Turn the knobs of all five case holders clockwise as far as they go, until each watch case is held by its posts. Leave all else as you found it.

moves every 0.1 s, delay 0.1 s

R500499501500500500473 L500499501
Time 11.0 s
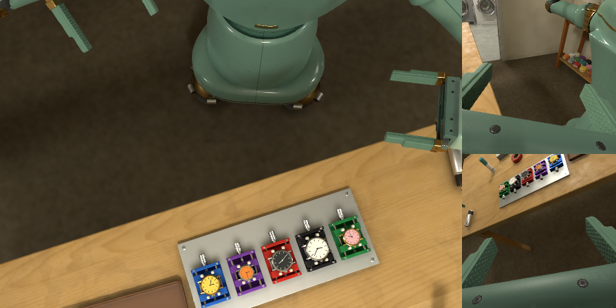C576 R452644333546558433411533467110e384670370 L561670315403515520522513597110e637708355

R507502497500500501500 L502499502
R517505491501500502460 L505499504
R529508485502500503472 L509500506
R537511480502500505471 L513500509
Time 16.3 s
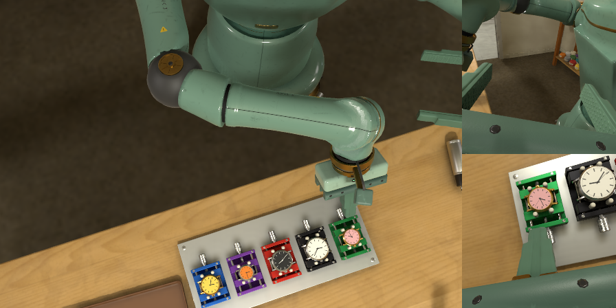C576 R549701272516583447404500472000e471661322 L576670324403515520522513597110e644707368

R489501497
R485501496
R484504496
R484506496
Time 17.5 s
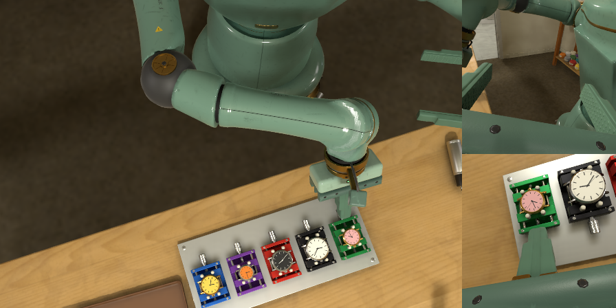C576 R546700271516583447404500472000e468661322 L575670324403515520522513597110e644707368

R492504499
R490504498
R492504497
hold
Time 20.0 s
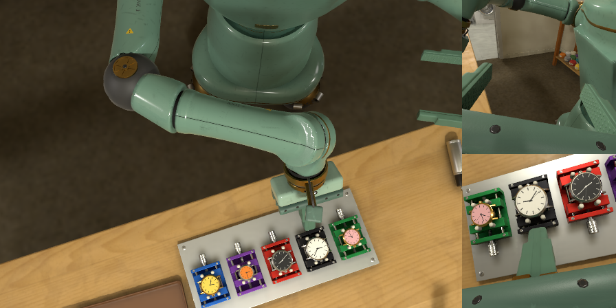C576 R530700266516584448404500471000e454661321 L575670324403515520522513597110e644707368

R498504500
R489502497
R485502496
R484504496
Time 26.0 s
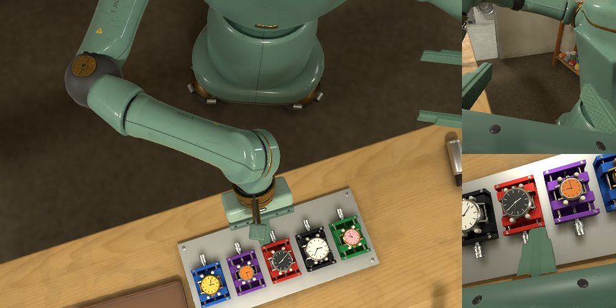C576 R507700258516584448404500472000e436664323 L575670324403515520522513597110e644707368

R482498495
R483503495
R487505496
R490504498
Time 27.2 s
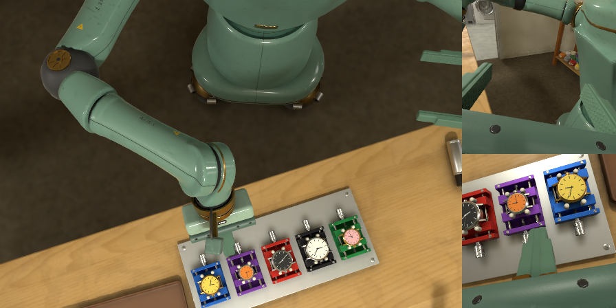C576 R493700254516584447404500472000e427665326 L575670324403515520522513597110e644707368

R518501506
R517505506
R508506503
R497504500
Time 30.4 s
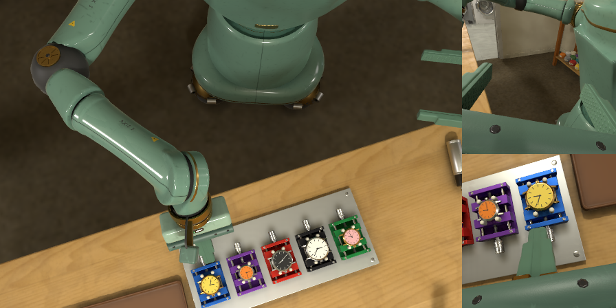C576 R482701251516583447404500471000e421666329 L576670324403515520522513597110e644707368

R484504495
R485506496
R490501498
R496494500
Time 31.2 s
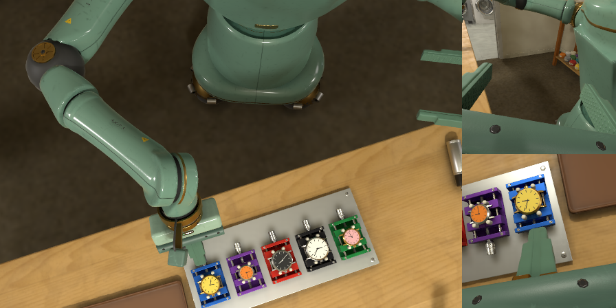C576 R481699250515584447404500472000e420665330 L575670324403515520522513597110e644707368

R507506503
R497505500
R490502497
R485501496
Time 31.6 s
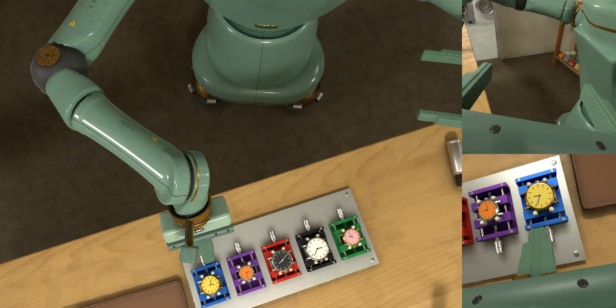C576 R483701251516583447404500471000e422666329 L576670324403515520522513597110e644707368

R483504495
R484506495
R489501497
R495495499
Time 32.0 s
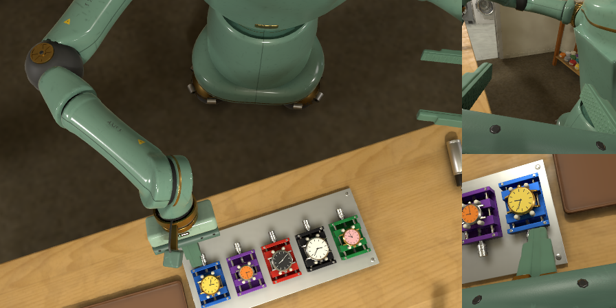C576 R477702249516584447404500472000e419667330 L575670324403515520522513597110e644707368

R506490503
R515492506
R513498504
R506502502
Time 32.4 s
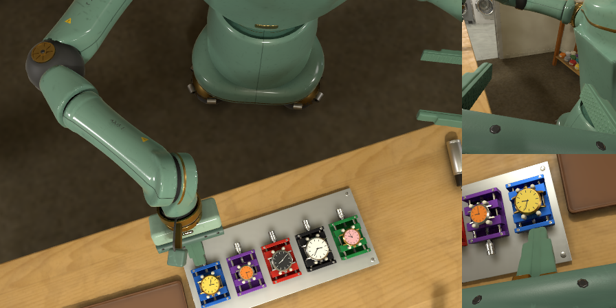C576 R481699250515584447404500472000e421665329 L575670324403515520522513597110e644707368

R499505501
R495506500
R493505498
R491504497
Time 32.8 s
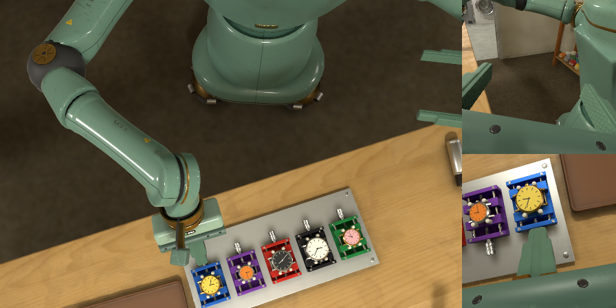C576 R480701250516583447404500471000e420666330 L576670324403515520522513597110e644707368

R493504498
hold
hold
hold
R493499498
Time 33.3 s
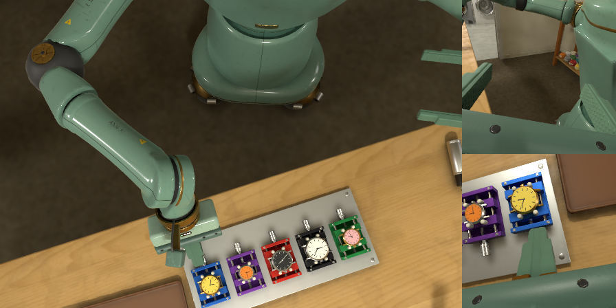C576 R479701250516583447404500471000e419667330 L576670324403515520522513597110e644707368

R490494498
R491485502
R497474509
R498466520
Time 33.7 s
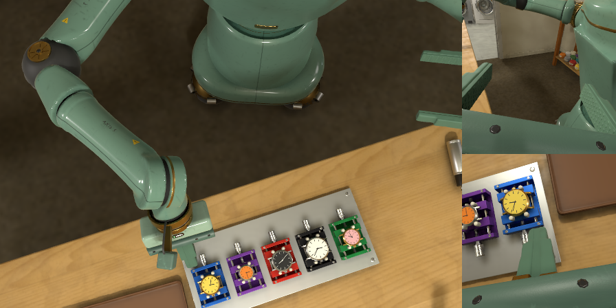C576 R475697250516584447404500472000e417663331 L575670324403515520522513597110e644707368

R495463529500500500540
R493465537500500500540
R493470540500500500540
R494477536501500500540
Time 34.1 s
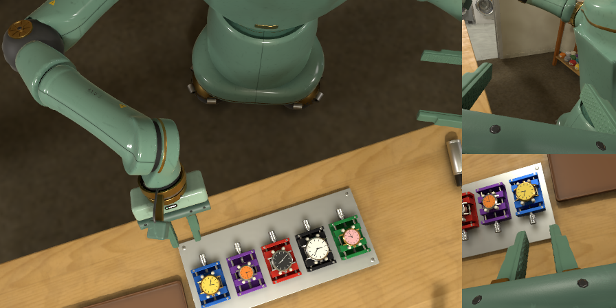C576 R474682263516583447404500472051e410656338 L575670324403515520522513597110e644707368

R496485528501500500540
R498492516501500500531
R499497506
hold
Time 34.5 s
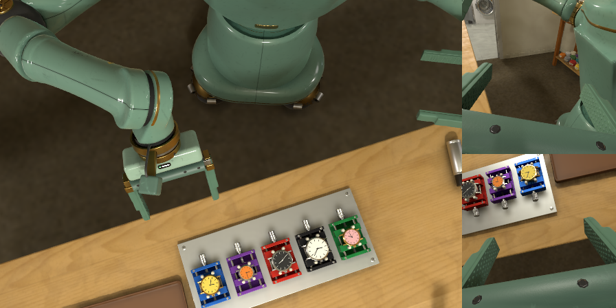C576 R473677272516583447404500472110e407653341 L575670324403515520522513597110e644707368

hold
R500500501
hold
hold
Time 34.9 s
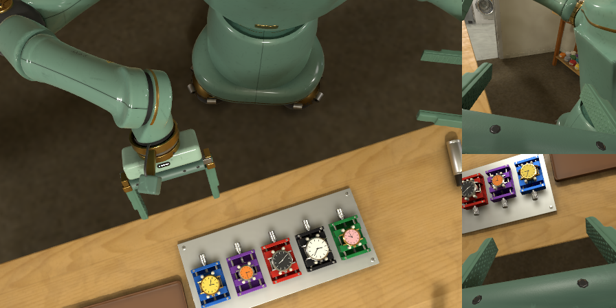C576 R473677272516584448404500472110e407653341 L575670324403515520522513597110e644707368

hold
hold
hold
hold
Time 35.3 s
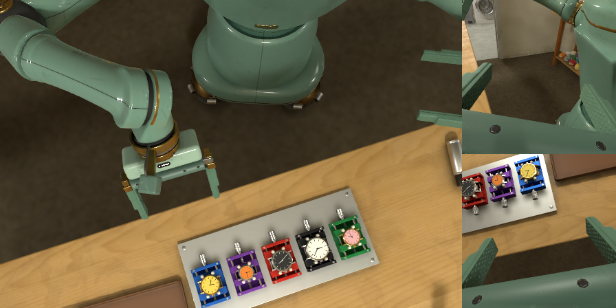C576 R473677272516584448404500472110e407653341 L575670324403515520522513597110e644707368

done
